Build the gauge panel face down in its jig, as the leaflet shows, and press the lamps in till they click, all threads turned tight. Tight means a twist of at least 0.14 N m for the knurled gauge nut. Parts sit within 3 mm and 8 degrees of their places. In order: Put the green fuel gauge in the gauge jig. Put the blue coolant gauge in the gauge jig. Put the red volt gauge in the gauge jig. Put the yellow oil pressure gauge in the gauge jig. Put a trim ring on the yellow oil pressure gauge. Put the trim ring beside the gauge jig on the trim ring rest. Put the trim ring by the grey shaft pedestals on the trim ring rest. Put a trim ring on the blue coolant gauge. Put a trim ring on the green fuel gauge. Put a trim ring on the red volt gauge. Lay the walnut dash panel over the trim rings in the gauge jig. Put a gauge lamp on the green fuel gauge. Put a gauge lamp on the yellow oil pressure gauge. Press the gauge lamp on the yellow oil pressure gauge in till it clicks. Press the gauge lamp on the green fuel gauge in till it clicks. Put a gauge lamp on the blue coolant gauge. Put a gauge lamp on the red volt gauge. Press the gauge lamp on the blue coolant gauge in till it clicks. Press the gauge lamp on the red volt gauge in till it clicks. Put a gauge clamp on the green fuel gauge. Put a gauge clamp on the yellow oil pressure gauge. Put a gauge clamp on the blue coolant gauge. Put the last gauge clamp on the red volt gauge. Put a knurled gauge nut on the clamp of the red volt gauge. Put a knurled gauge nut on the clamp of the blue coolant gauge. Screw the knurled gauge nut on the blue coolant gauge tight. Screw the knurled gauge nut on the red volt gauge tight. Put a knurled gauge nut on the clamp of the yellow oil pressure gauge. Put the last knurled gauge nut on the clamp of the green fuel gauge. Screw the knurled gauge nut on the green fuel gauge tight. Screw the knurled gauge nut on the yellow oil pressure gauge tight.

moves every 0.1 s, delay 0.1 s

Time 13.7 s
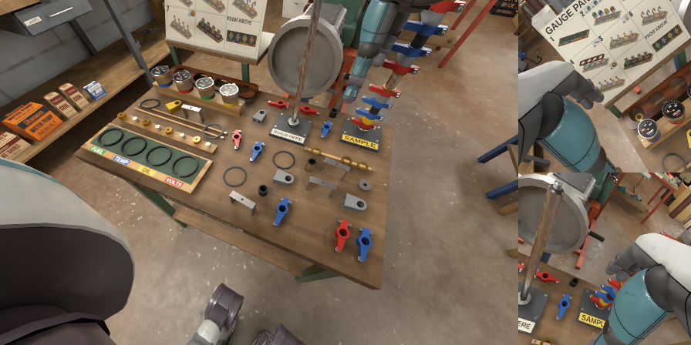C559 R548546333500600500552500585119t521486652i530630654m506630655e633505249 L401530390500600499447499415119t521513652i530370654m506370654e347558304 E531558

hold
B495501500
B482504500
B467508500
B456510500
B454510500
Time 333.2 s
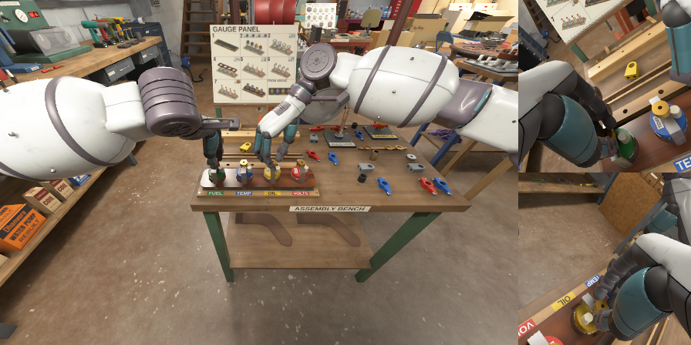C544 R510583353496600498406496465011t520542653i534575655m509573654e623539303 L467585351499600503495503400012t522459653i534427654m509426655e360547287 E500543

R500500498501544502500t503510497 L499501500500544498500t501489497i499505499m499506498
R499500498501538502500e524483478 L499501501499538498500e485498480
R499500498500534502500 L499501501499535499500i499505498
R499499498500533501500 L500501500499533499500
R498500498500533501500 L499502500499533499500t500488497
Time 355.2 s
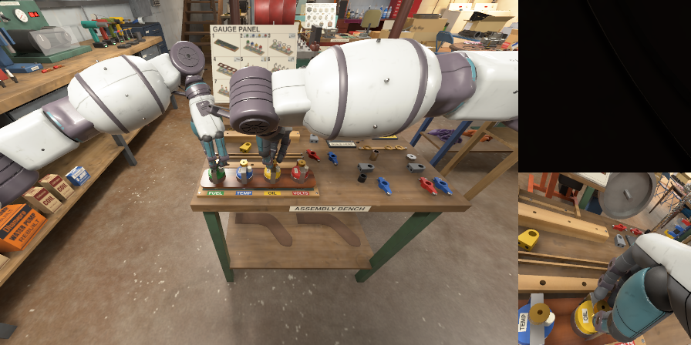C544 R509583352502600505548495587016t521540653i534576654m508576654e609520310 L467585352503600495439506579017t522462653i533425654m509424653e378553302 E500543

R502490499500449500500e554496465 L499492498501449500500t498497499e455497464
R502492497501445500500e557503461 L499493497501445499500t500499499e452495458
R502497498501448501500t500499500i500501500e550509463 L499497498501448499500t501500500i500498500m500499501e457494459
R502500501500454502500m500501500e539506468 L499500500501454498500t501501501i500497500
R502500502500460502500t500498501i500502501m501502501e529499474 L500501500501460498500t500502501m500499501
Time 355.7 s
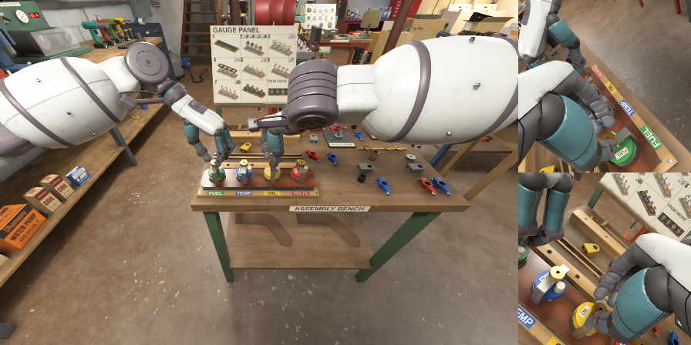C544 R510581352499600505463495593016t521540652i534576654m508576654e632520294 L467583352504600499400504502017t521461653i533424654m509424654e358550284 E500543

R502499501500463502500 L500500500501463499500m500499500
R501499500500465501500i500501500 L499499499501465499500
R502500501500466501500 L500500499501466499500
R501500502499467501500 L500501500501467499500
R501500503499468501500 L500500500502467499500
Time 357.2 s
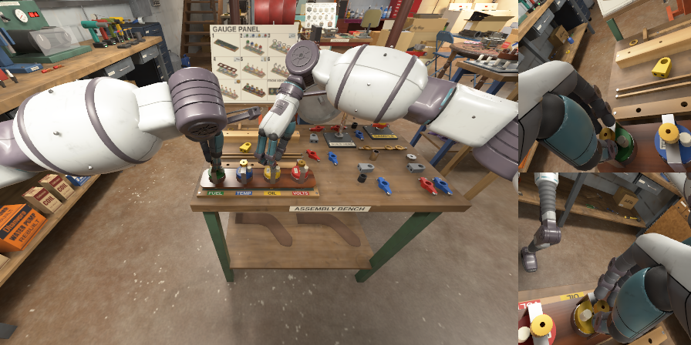C544 R510584352495600496440494420016t521540653i534576655m509576655e610540309 L467586351499600504550504414016t521461653i533424655m509424654e372549297 E500543

R500499498500503499500t500501500i500499500m500499500 L500498498500503502500t500499500i500505500m500499500
R501499499500507499500t501504498i499498499m500498498 L500499499500507501500t500498500i500501500m500501500
R500500500500509499500t501509497i499497499m499497498 L499501500500508501500t500494498i500502499m500503499
R500500500500514500500t502511497i499496499m499496498 L499500500499514500500t500490497i499504498m500505498
R501500499500531500500t501508498i500497499e531498481 L499500499499531500500t500488497i499505498m500505498e468495472
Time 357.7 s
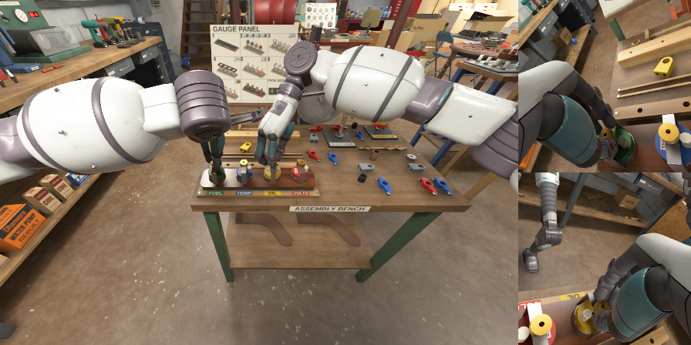C544 R510584353497600496432495426013t521541653i533575655m509574654e612540309 L467586351497600504542505409014t522459654i534426655m509425654e370548297 E500543

R501500498500547500500t501508498i500496499m500497499 L498500499499547500500t500489497i499505498
R500499497501550501500e547491467 L498500499500551500500i499504499e458495455
R500500498501547501500t502509498i499496499m500497499 L498500500500548499500m500505498
R500500499500543502500e532484473 L498500501500544499500
R499501498500539502500i499496499m500496499 L498501501500539498500
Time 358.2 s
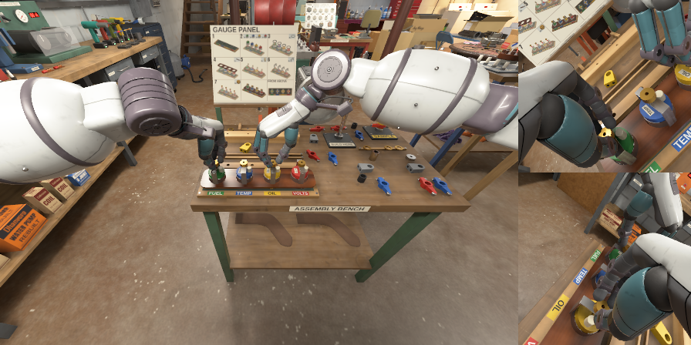C544 R510584353496600500400496495010t520543653i534573654m509573654e630537297 L467586351500600504465503406012t522458653i534427654m509425654e354545280 E500543

R499500498501535501500t503510498 L499501501499535498500
R499500499501533501500 L499501501499534499500
R498501499501532501500 L499501501499533499500e500500499
R499501499501532501500e503493496 L500501501499533499500
R498501499500533500500 L500501501499533499500
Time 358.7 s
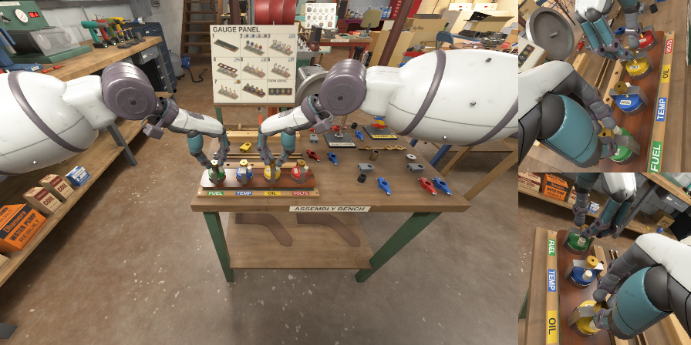C544 R510584352496600503417495555010t520543653i534573654m509573654e639529289 L467586351503600502417504444012t522458653i533428654m509425654e349546274 E500543

R498501499500534500500 L500501501499533500500e513517515
R498501500500536500500 L500501501499536500500
R498502500500539499500 L500501501498540500500
R498502500500542499500e470497526 L501501501498543500500
R498502500500547499500 L501501501499547501500
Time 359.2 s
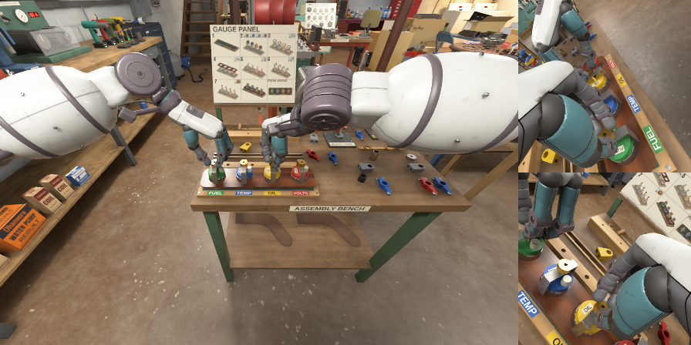C544 R510583352497600504467495594009t520543653i534573654m509573654e634528293 L466586352505600499400506507012t522459653i533428654m509426654e356551282 E500543

R498501501500552499500t504509497e449495538 L501501501499552501500t499490497i500503499m500504499
R498501501501547498500t502504499i500498499m500498499 L502501501499547501500t499496499i500501500m500502500
R498501501500536497500t499500500i500501500m500501500e457491527 L502501501499537502500t500499500i500499500m500499500
R498501500500525498500t499500500e467488518 L502501500499525502500t500501500
R499501501500517498500t501500500m500501500 L501500500499516502500i500499500
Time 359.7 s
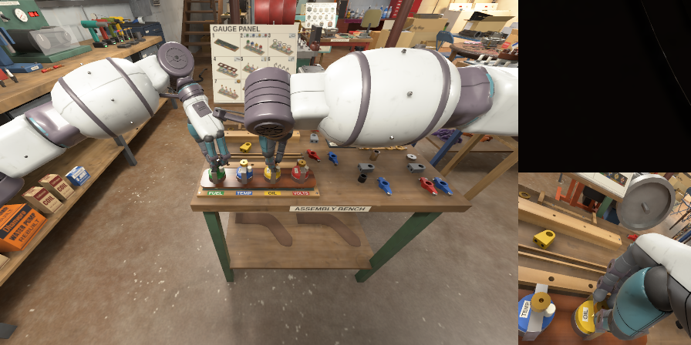C544 R509583352500600505542495591011t519542653i534573654m509574654e614526308 L467586352505600496433506574014t523460654i534427654m509425654e374554299 E500543

R500498500500492498500t501499500i500502500m500501500 L500497500500492502500i500499500m500498500
R501492500499463498500t501498500i500503500m500502500e537494477 L500492499500463502500t499501499i500497500m500497500e469496477
R502490498500447499500t501497500i500503500m500504500e555496464 L499490497500447501500m500499500e455494464
R503493497501446500500m500503500e555503461 L499492497501446500500e454495459
R503498499500450501500t501498500m500501500e547509464 L500498498501449499500i500498500e459494460
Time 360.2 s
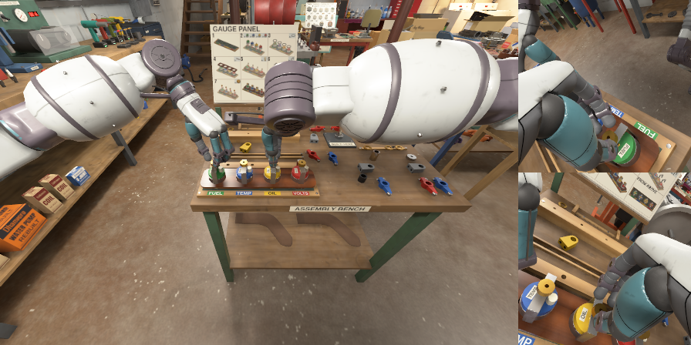C544 R509581352501600505499495600018t520539653i534577654m509577654e621522303 L467583352503600497408504538019t522462653i534424654m509423654e368552294 E500543

R502500502500455501500t501500500 L500501500501454498500m500499500
R502500502500459502500e526505476 L499501500501459498500
R502501501500461502500 L499500499501461499500t499499500
R502499501500463501500t501500500i500501500 L500499499501463499500
R501500502500465501500 L501500499501465499500
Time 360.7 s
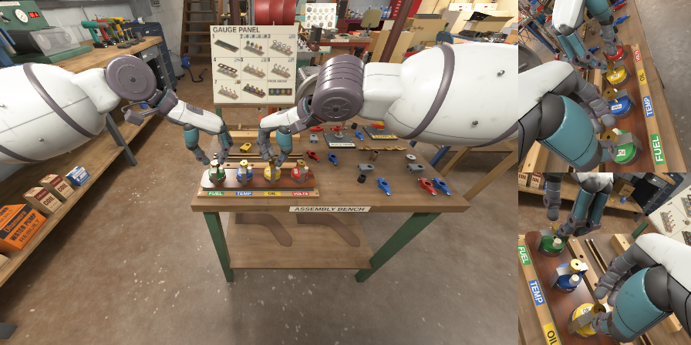C544 R510581352497600504430495571019t521538653i534577654m509578654e638525289 L467584352504600500407504463020t522462653i534423654m509422654e353549278 E500543

R501500503500466501500 L500500500501465499500
R501501503499465501500 L500500500501465499500
R501501502499464500500 L501499500501464500500
R500500502499463500500 L501500500501463500500
R500500501500461500500 L501499500501460500500
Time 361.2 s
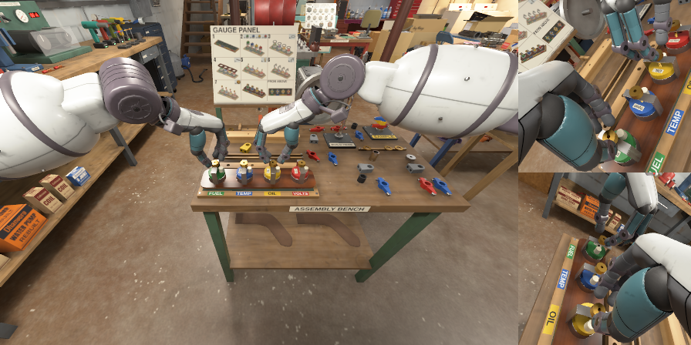C544 R510581352495600501401495510019t521538653i534578654m509578654e635534293 L467584351502600503452504412019t521461653i534423654m509422654e351547276 E500543

R500501502500456500500 L501500500501455500500
R499501502499451499500 L502500500501451500500
R498505502499445499500e449510537 L502504501501446501500e545505547
R498510502499442499500t500502500m500499500e444505537 L501509501501443501500e554507550
R499509501499460499500t500505500i500496500m500496500 L501507501501460502500t500497500i500504500m500504500e541503536
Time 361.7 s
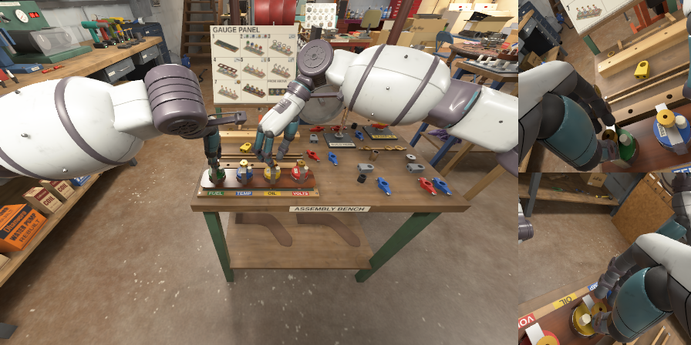C544 R510582353495600498423495436019t521538653i534578654m509578654e620540304 L467585351500600503529503404019t521461653i534423654m509422654e363550290 E500543

R499503500499485499500t500506500m500495500 L501503500t500496500e518495516
R500499499500501499500t500506500i500499500m500495500 L500498499501500502500i500504500m500504500e501492502
R500499499500506499500t500503499i499499499m500499499 L500498498501506501500t500501500i500504500m500501500e495495496
R500500500500507499500t501507497i499498499m500498498 L500500500500508500500t500499500i500501500
R500500500500510500500t502511496i499496499m500496498 L500501500500511500500t501495499i499502499m500502499
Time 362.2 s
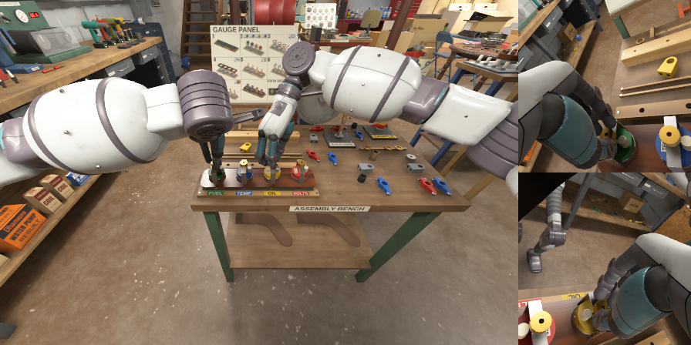C544 R510584353497600496435495424014t521541654i533576654m509575654e612541309 L467586351498600504545505411014t521460653i534426655m509426654e371549297 E500543

R500500498500525500500t502509498i500497500m500497499 L500501500499526500500t501492498i499503499m500503499
R501499498500544500500t501507498e543497473 L499500499499544500500t501492498i499503499e461495462
R501499498500552501500t501508498i500497499 L498500499500551500500t501492498m500503499
R500499498501549502500t502510497m500497498e543489467 L498500499500549499500t501491497i499504498e463495459
R500500498501545502500t502511497i499496499m500496498 L499501501500546499500m500504498
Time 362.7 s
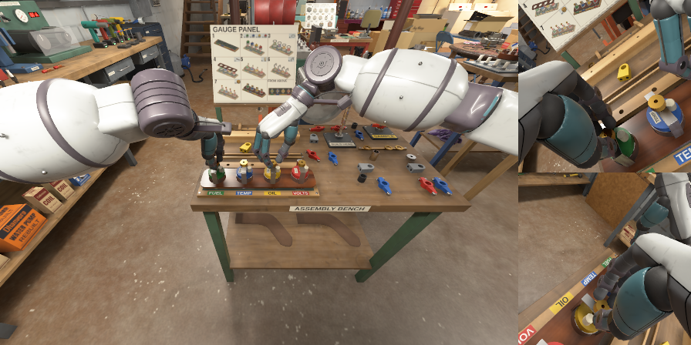C544 R510584353496600499403496476013t521542653i534575654m509575654e625539300 L467586351499600504485504401012t521458653i533426655m509426654e358547285 E500543

R500500498500541502500 L499501501500542499500
R499500498500537501500e519482482 L499501500499537498500
R499500498501534501500 L499501501499534498500i500504499
R498500498501533501500 L500501501499534499500
R498500498501533501500 L500501500499534499500
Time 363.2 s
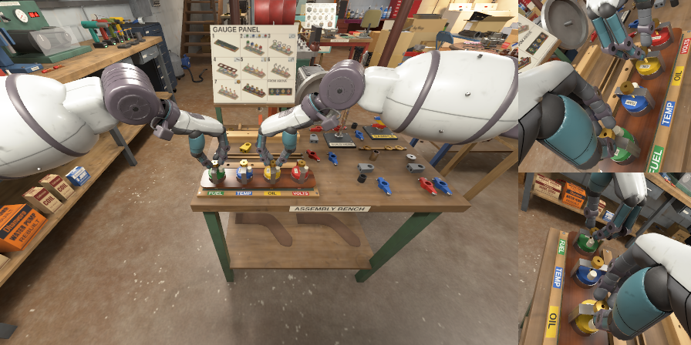C544 R510584352495600502413495549012t520542653i534575655m509574654e639530289 L467586351503600503421504439011t521458653i534427654m509426653e349546274 E500543

R498500499500533500500 L500501500499533500500e507503509
R498500499500533500500e494500506 L500501501499533500500
R498500499501536500500 L500501501499536500500e518519520
R498501500501540499500 L500501501499540500500
R497500500500542499500 L500501500499542500500
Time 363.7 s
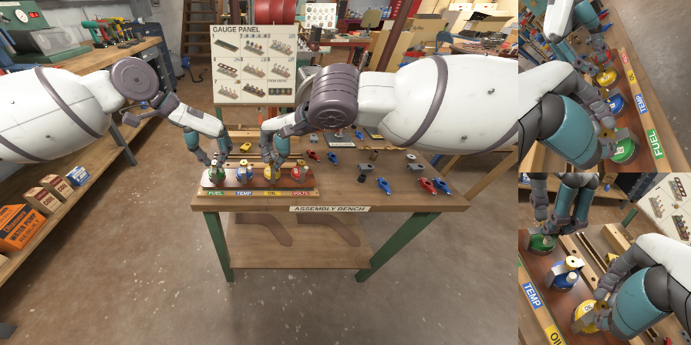C544 R510584352497600504452495588012t520543653i534575655m509574654e637529290 L466586352505600500401505490011t521458653i534427654m509427653e354550279 E500543

R497500500500546499500t504511497i499496498e461493532 L501501501499547501500
R498501501500552499500t504510497 L501501501499552502500t500491498i499503499
R498500501501548498500t502505499i500498500m500498500e448494536 L501501501499548502500t500496499i500501500m500501500
R498500501501537498500t499500500i500500501m500501500e457492527 L501501500499537502500t500499500i500499500m500499500
R498500500500526498500t499500500i500501500e468483518 L501500500499526502500t500500499
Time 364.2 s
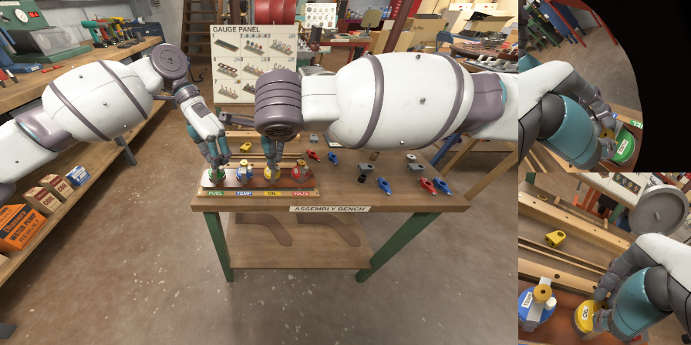C544 R509584352500600505532495595013t520541653i534575654m509574654e618528305 L467586352505600496425507566012t521459653i534427654m509427653e372555296 E500543

R499500500500518498500t500500499m500501500e474477512 L501501499500518502500t500500499i500499500m500499500
R499500501500511498500t501500500i500502500m500501500e483480507 L500501500500510502500t500500499i500499500m500498500
Rt501498500i500502500m500502500 L500500500500504502500
Li500499500m500499500
R501501499 Lt499498500
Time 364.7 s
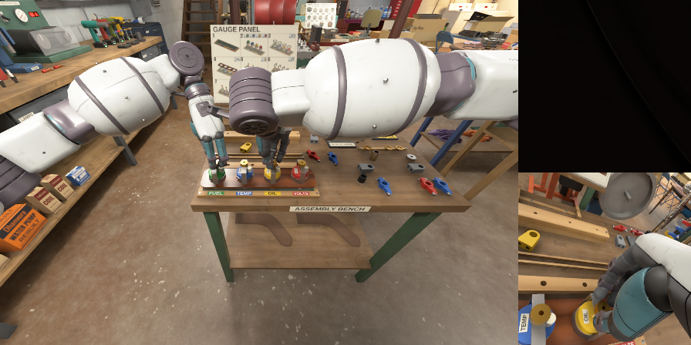C544 R509584352503600505553494585017t520540653i534577654m509577654e608520311 L467586352503600495442506581017t522462652i534426654m509424653e379554302 E500543

Rt501499500
R501497500500485500500 L500497500500485500500
R501492499500461501500e543496474 L499492499500461500500e466498475
R503490498500447501500e558498462 L498491498500447499500t499497500e453497462
R503493497500445501500e557505460 L499493497501446499500t500499500i500499500e453496458
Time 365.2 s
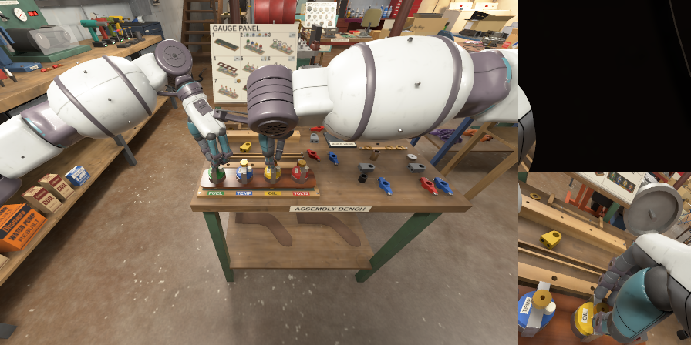C544 R509582352501600505511495599019t521538653i534578654m509578654e621519302 L467584352504600496412505548015t521460653i534425654m509424653e369553294 E500543

R502497499501449501500e548509464 L499498498501449499500t500501500i500498500m500499500e459495460
R502500501501456502500e537504469 L499501500500455498500m500498501
R502500502500461502500e526499476 L499501500501461498500
R502499501500464502500 L500500499501464499500t500501501i500499501
R501499501500465501500 L500499499501465499500
